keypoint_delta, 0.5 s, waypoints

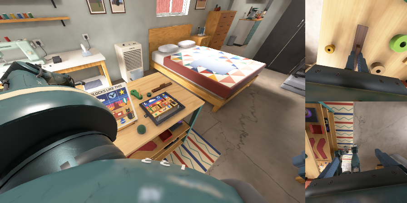R 375 253 33, 0 100 0, 77 0 -64, 110. L -523 524 517, 0 100 0, 71 0 -71, 11. Base. Head 39 44. Camera 572, 0 69 72, 100 0 0

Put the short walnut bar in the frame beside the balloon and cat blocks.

R500500500 L518444504491501508509501494
